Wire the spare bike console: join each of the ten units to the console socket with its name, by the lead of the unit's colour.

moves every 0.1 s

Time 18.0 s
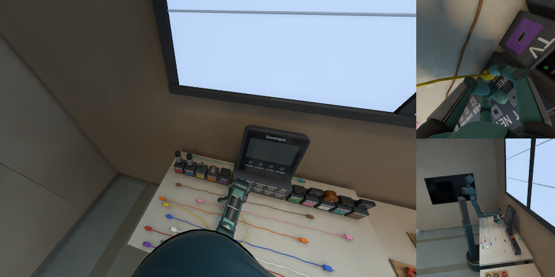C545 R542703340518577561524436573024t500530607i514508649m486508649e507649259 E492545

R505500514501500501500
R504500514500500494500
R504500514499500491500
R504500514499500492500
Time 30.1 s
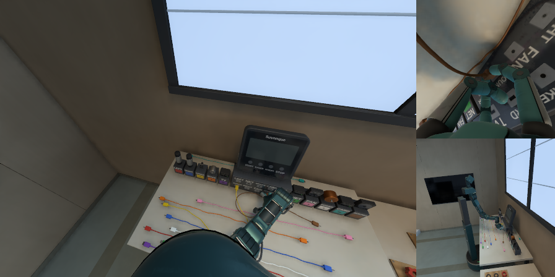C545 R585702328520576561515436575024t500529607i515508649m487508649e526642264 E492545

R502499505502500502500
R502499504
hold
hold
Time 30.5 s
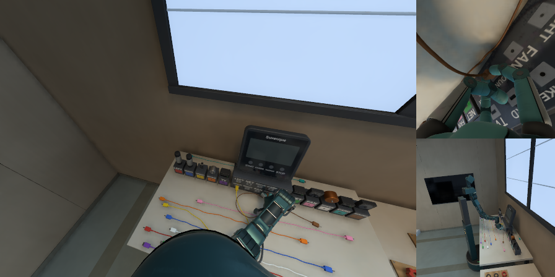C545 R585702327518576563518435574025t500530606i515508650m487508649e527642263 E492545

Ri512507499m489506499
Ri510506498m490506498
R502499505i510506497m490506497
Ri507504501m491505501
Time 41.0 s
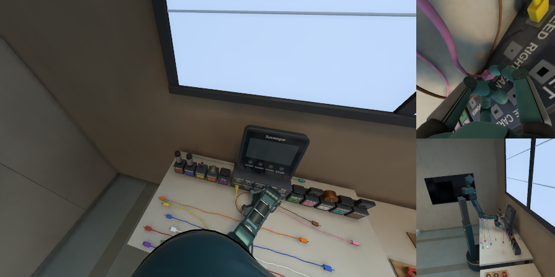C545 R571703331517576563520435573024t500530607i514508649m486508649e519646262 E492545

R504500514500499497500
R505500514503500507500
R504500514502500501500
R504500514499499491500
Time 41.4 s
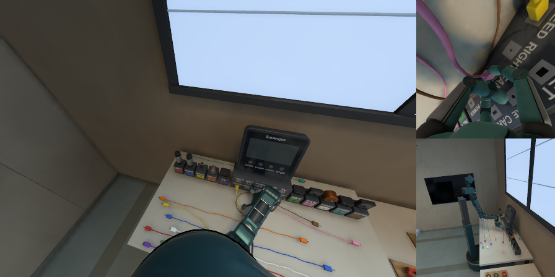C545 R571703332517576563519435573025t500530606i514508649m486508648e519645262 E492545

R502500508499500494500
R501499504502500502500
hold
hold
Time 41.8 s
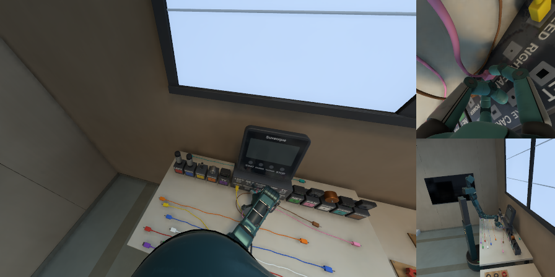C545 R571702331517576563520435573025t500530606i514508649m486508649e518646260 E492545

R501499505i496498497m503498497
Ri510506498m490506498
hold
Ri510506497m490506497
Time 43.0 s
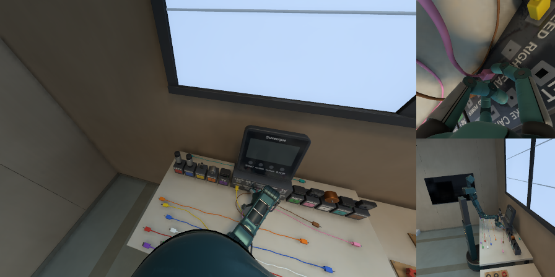C545 R571702331517575563519434573032t500530607i519511652m481511652e518646260 E492545

R499498497i509505500m487508500
R496492484500498501500i504503500m486508500
R492485469500496501500i500500501m489506500
R488480459500492500500i497498500m502499500
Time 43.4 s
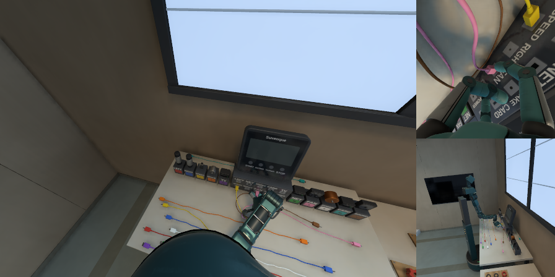C545 R568698322514575564516434573047t500530606i524514652m467519652e515647255 E492545

R484478457500487499500m508495500
R472483467499485500500i498499500m510494501
R459489480499484500500
R451494494499484500500
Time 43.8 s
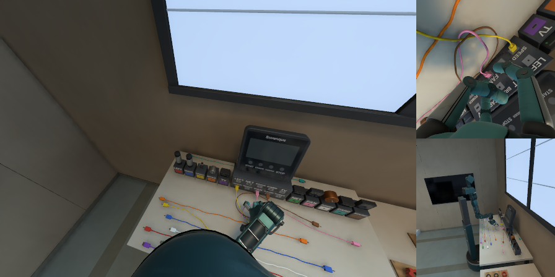C545 R554691311500576565499435576038t500530606i522513652m477513653e506650246 E492545

R449498502499484500500
R448499506500484500500
R448500506500484500500
R449500507500484500500
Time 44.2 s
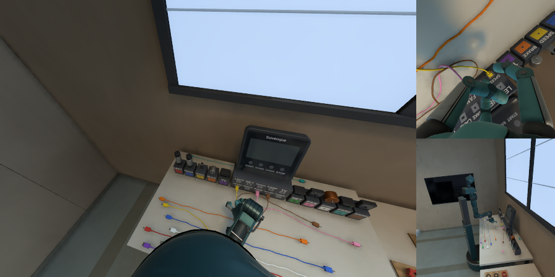C545 R531691313486577563481436574037t500530607i522513652m478513653e498651239 E492545

R449500507500484500500
R449500507500484500500
R449500507499484500500
R449499508499484501500
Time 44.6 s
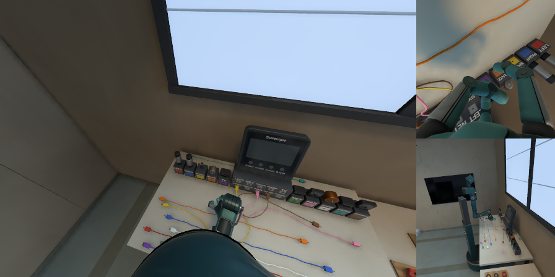C545 R509691315472577557463437568037t500530606i522513652m478513653e496651235 E492545

R449499508500484501500
R450499508500484500500
R450500508500485500500
R449500508500485501500
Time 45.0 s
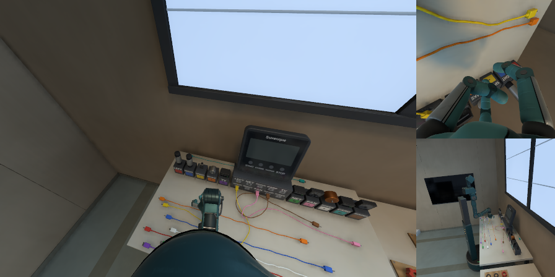C545 R486690319460578549449437558037t500529607i522513652m478513653e497651237 E492545

R448501508500484501500
R449502509500484500500
R449503509499484500500
R449505509499484500500
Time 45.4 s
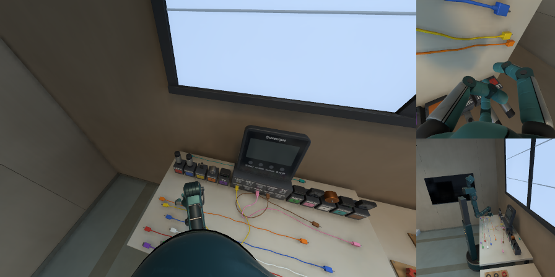C545 R463691322450578537436438545037t500530606i522513652m478513653e496651244 E492545

R449506508499484501500
R450507508499485501500
R453507508500486500500
R459507507500488500500
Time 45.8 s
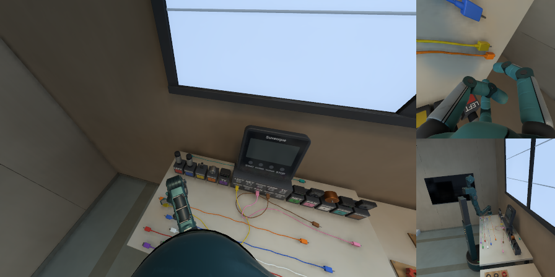C545 R442695325444579525428438531037t500530607i522513652m478513653e490649255 E492545

R468505505500491500500
R482502502
hold
hold
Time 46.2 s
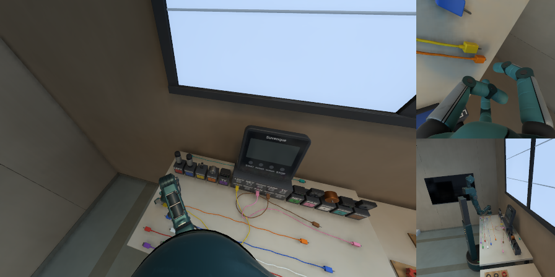C545 R435696326442579522426438527037t500530606i522513652m478513653e486648260 E492545

R501500500
R500502501500499500500
R497512503499497500500
R495522505499495500500
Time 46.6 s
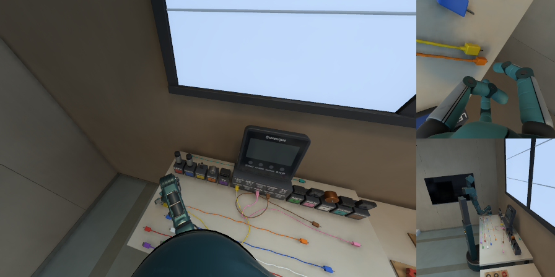C545 R434699326441579519425438525037t500530606i522513652m478513653e486648261 E492545

R495525505500494500500
R497523504500495500500
R499519502500497500500
R500513500
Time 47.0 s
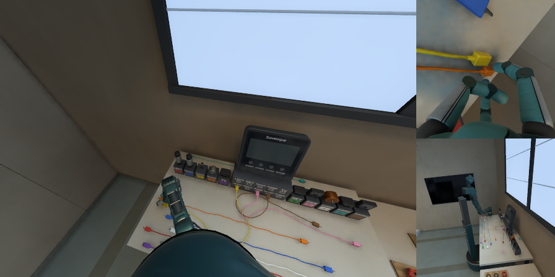C545 R433708328440579515424438520037t500530607i522513652m478513653e484646263 E492545

R500507499
hold
hold
hold
Ri487492499m513492499
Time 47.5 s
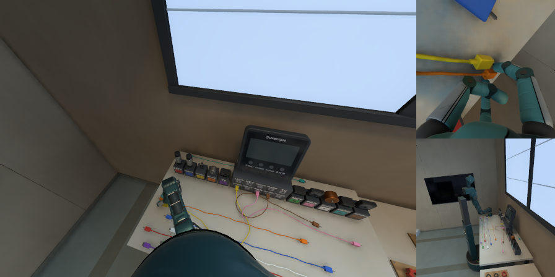C545 R433710327440579516424438520037t500530606i522512652m478513653e484647263 E492545

Ri479488488m522488488
R501500500i479488488m522488488
Ri479488486m521488487
Ri480488486m521488487
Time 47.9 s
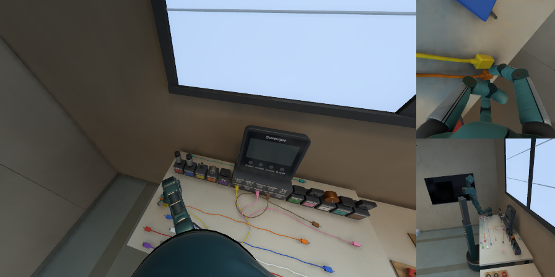C545 R433709328440579516424438520025t500530607i513508650m485509651e484647264 E492545

hold
Rm521488486
hold
hold
R501484500500504500500
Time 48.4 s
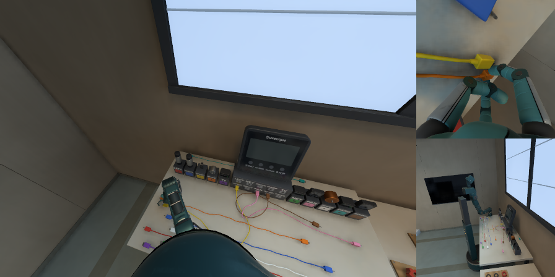C545 R434709327440579516424438521025t500529607i513508649m485509651e484647263 E492545

R503469499500509500500
R510468499501513500500
R518477500501516500500
R525485501500518500500
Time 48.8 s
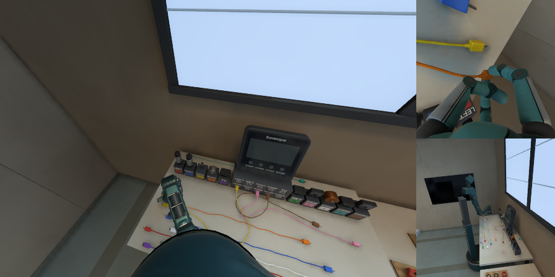C545 R439697328445579529430438535025t500530606i513508649m485509651e487648259 E492545

R528491501500518501500
R529495501500518501500
R529497501501518500500
R529498501501518500500
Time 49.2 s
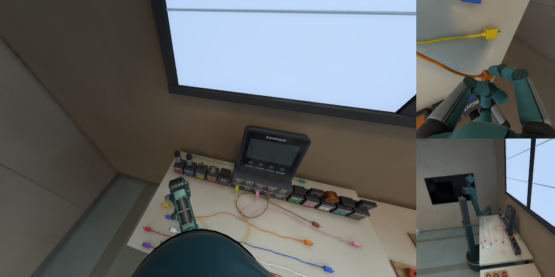C545 R452695328455578543442437553025t500529607i513508649m485509651e491650253 E492545

R529498500501518500500
R528498500500519500500
R528499500500519500500
R529501500501518500500
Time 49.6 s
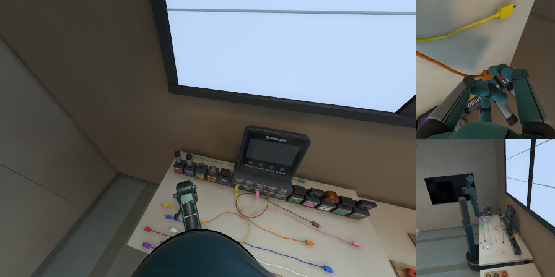C545 R465694329468577554459437566025t500530606i513508649m485509651e494651248 E492545

R529501500501518499500
R529501500500518499500
R528502502500518500500
R528503503501518500500
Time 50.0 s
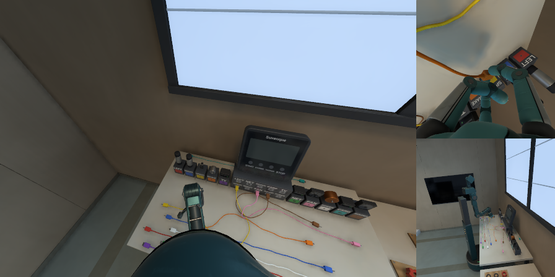C545 R478695330484577561478436574025t500529607i513508649m485509651e496651244 E492545

R527504504501518500500
R527504505501518500500
R527505506501518500500
R527506508500518500500
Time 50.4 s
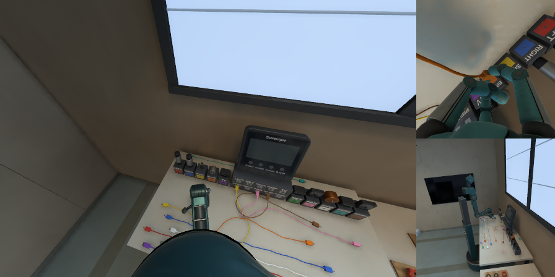C545 R490697332501576565499435576025t500530606i513508649m485509651e497651243 E492545

R525507511500518500500
R521509516501519500500
R517511521501518500500
R512511524500513500500
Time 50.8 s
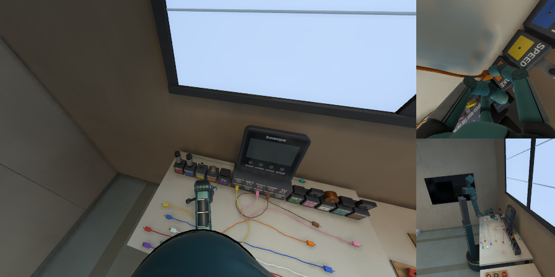C545 R500701340517576563519435573025t500529607i513508649m485509651e496651249 E492545

R507510523500508499500
R503506514
R501502504500501500500
hold
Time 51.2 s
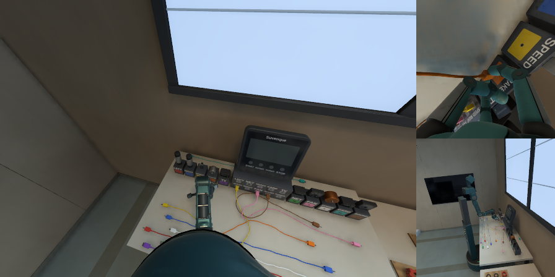C545 R501703344521576562523435572025t500530606i513508649m485509651e496649255 E492545

R500499499
hold
hold
R500500506501500500500
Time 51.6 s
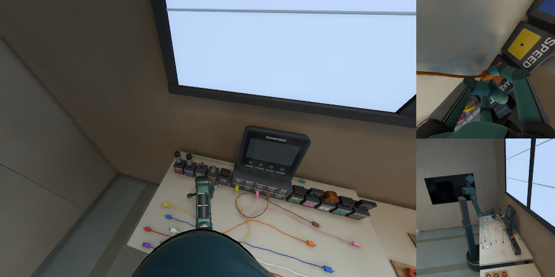C545 R501703345521576562523435572025t500529607i513508649m485509651e496650256 E492545

R501499511
R503499513
R504500514501500501500
R503501514502499504500
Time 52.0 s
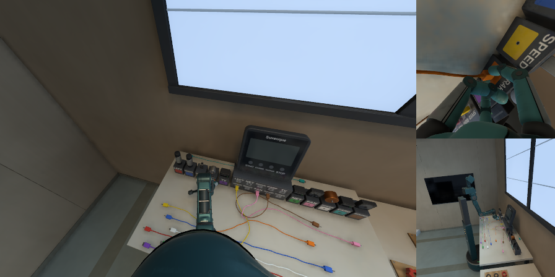C545 R502703350520576562524434572025t500530606i513507649m485509650e496649260 E492545

R504500514502499506500
R503499513500500498500
R502500514498500490500
R502501511500500497500
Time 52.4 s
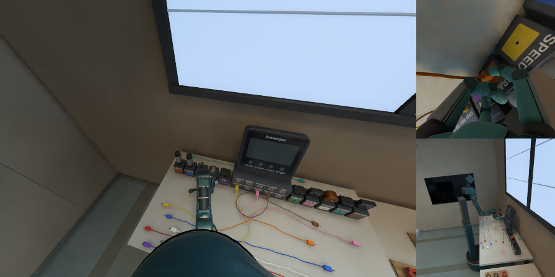C545 R503703352523576561521435573025t500530607i512507648m484509650e496648264 E492545

R503500510503500508500
R503500511502500502500
R502500511499500492500
R501500508499500494500
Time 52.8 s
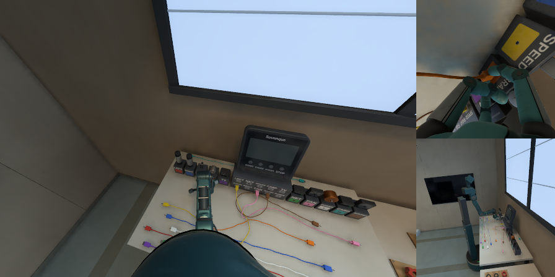C545 R503703352523575561520435573025t500530606i513507648m484509650e496648265 E492545

R501499505501500502500
R501499504502500504500
hold
R501499505501500501500
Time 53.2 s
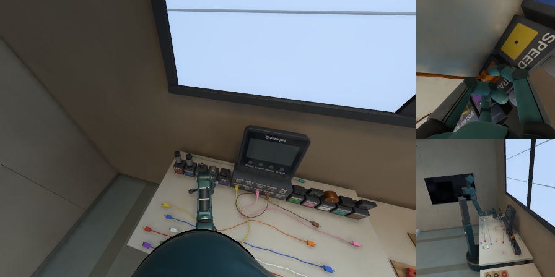C545 R502703351521575562522434572025t500530606i513507649m485509650e496648262 E492545

hold
hold
Ri497498496m504498496
Ri510506498m490506498
Rm490506497
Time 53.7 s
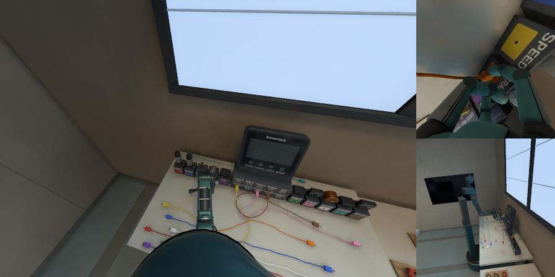C545 R503703351520575562523434572027t500530606i514508647m483510648e497648262 E492545

Ri510506497m490506497
Ri513508500m486508501
Ri517510503m485508505
Ri520511506m492505505
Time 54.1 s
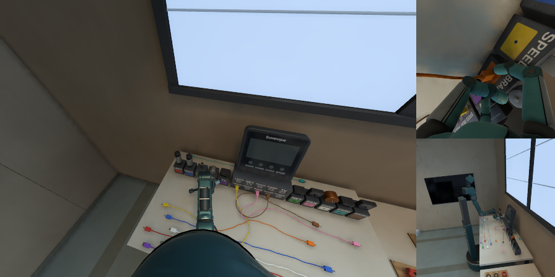C545 R503703351520575562523434572044t500530607i525514645m472516646e497648262 E492545

Ri512507505m502499504
Ri504502505m510494503
Ri497498504m510494503
R501500506i491495503m512493501
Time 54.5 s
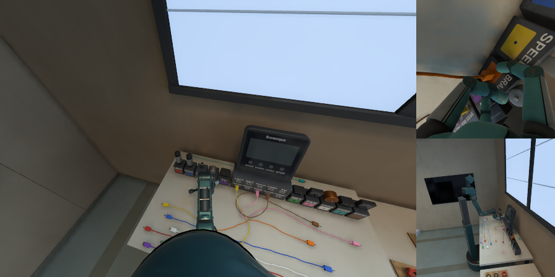C545 R502703351520575563522434572041t500530606i526515648m477513652e497648262 E492545

Ri490494503m503498499
R502500502i492495502m498501498
R498492488500498500500i498499501m491505497
R493485473500495500500i506503499m490506497
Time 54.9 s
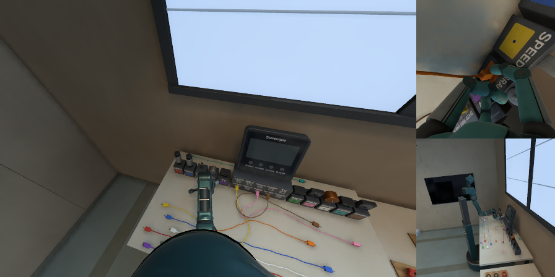C545 R502702349519575563522434572032t500529607i516509650m478512650e496649259 E492545

R492484467499490500500i507504500m495503500
R493485470499485499500i505503501m501499502
R494487474500482499500i502501502m504497503
R494489478499481500500i500500502m505497502
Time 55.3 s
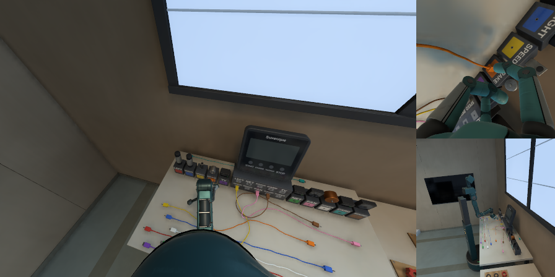C545 R499695337507575565506434575040t500530606i523513651m475515651e497651248 E492545

R490490481499482500500m503498502
R485492483499482500500
R481495485499482499500
R478496489500482499500
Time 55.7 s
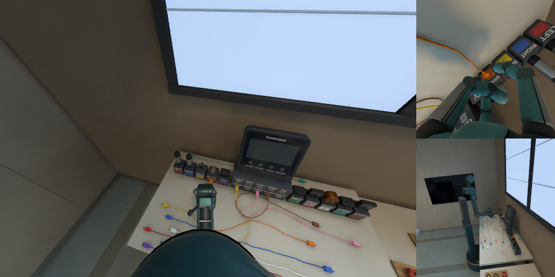C545 R492691329489576564485436575037t500529607i522513652m478513653e497651241 E492545

R476498492500482500500
R475500495499482500500
R475501496499482500500
R475500497499481500500
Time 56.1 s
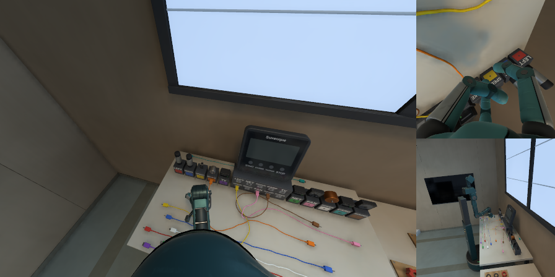C545 R481691326473577558465436569037t500530606i522513652m478513653e497651241 E492545

R475500497499481500500
R475500496499482500500
R475500496499482500500
R475500497500482500500
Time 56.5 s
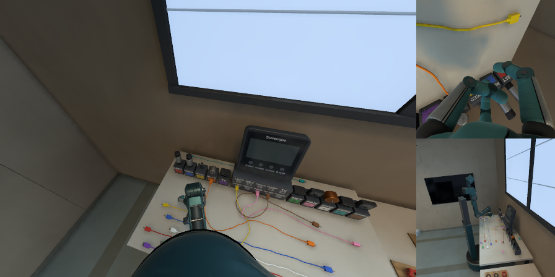C545 R470691324459578547447437557037t500530606i522513652m478513653e496651244 E492545

R474502497500482500500
R474503497499482500500
R475504497499482500500
R475506497499482500500
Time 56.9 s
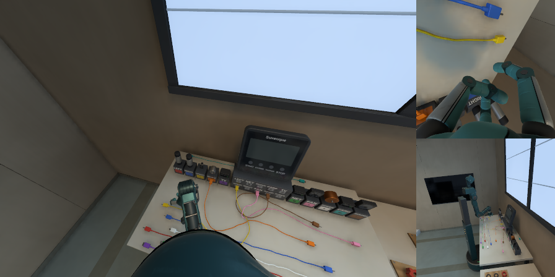C545 R458692322448578534433438541037t500530607i522513652m478513653e494651248 E492545

R475507497499481500500
R475507497500482500500
R475507497500483500500
R476507497499485500500
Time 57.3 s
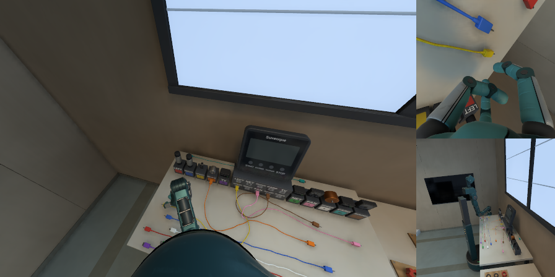C545 R447696320441579518424438522037t500530606i522513652m478513653e491650253 E492545

R485504499499491500500
R495502499500497500500
R500500500
hold
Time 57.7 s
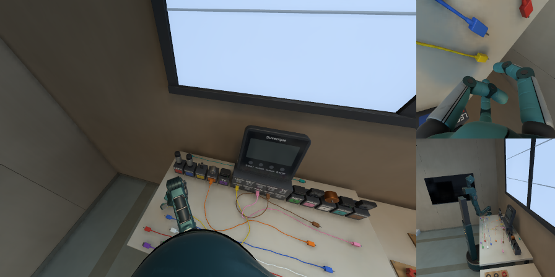C545 R443697320440579513423439516037t500529607i522513652m478513653e490649255 E492545

R501499500500500500500
hold
R498506500
R496516498500499500500
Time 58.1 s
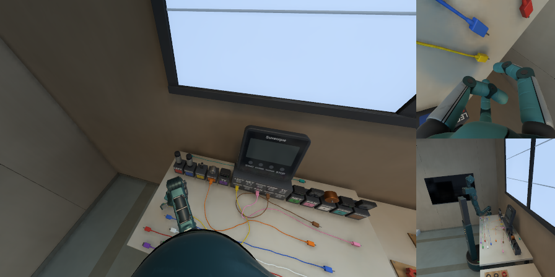C545 R443698320440579513423439516037t500530606i522513652m478513653e490649255 E492545

R496522496
R497522497500499500500
R498519498
R499515499
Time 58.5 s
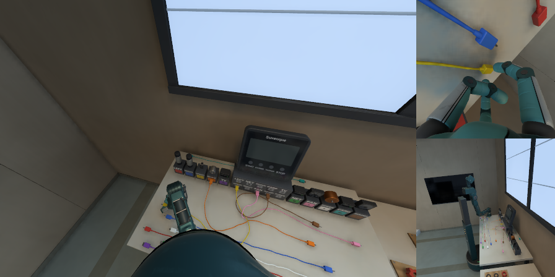C545 R441707319440579512423439515037t500529607i522513652m478513653e490649254 E492545

R500510500
hold
hold
hold
